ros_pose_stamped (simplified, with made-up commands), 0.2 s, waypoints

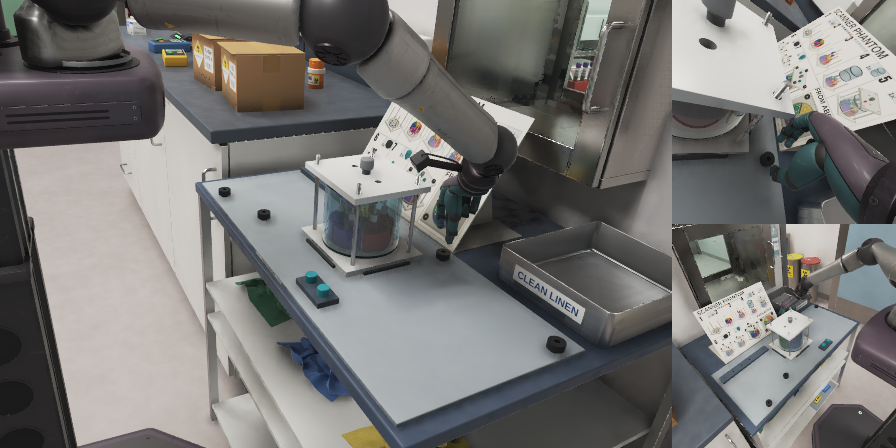R 648 -60 855, 1 5 -100, 43 90 5, 36, tips 15 21 124, 24 72 125, 6 72 125, -10 40 66, -22 39 59. Base. Camera 48 -814 1317, 39 81 -44, 91 -41 6
pose: {position: {x: 0.6478, y: -0.0604, z: 0.8554}, orientation: {x: -0.223, y: -0.975, z: -0.027, w: 0.001}}
gripper: {position: 0.0364}
thumb: {thumb_x: 0.0148, thumb_y: 0.0207, thumb_z: 0.1244}
index: {index_x: 0.0241, index_y: 0.0722, index_z: 0.1252}
middle: {middle_x: 0.0063, middle_y: 0.0721, middle_z: 0.1254}
ring: {ring_x: -0.0097, ring_y: 0.0402, ring_z: 0.0660}
little: {little_x: -0.0215, little_y: 0.0386, little_z: 0.0591}
base: {forward: 0.0000, left: 0.0000, turn_left: 0.000}

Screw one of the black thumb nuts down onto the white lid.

pose: {position: {x: 0.6481, y: -0.0602, z: 0.8346}, orientation: {x: -0.240, y: -0.971, z: -0.026, w: -0.003}}
gripper: {position: 0.0360}
thumb: {thumb_x: 0.0154, thumb_y: 0.0211, thumb_z: 0.1237}
index: {index_x: 0.0240, index_y: 0.0723, index_z: 0.1252}
middle: {middle_x: 0.0062, middle_y: 0.0719, middle_z: 0.1248}
ring: {ring_x: -0.0097, ring_y: 0.0401, ring_z: 0.0660}
little: {little_x: -0.0213, little_y: 0.0387, little_z: 0.0592}
base: {forward: -0.0001, left: -0.0001, turn_left: 0.000}
